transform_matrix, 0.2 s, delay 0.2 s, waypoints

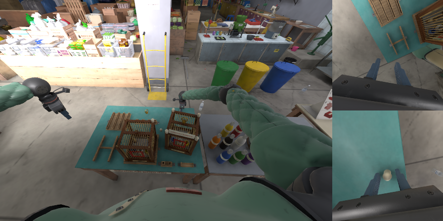R 923 -265 762, -1 0 -100, 99 -15 -1, 42. L 632 541 1150, 0 0 -100, -76 -65 0, 40. Base. Head -7 49. Camera 144 -5 1681, 65 -8 -76, -12 -99 0
right matrix: 0.155 0.988 -0.005 0.923 0.988 -0.155 0.003 -0.265 0.002 -0.005 -1.000 0.762; gripper: 0.042
left matrix: 0.652 -0.758 -0.005 0.632 -0.758 -0.652 -0.001 0.541 -0.002 0.005 -1.000 1.150; gripper: 0.040
base: 0.000 0.000 0.000
head: -0.120 0.849

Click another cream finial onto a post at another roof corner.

right matrix: 0.160 0.987 0.002 0.922 0.987 -0.160 0.013 -0.265 0.013 0.000 -1.000 0.757
left matrix: 0.652 -0.759 0.001 0.631 -0.759 -0.652 -0.002 0.541 0.002 0.001 -1.000 1.151
base: 0.000 0.000 0.001
head: -0.117 0.849
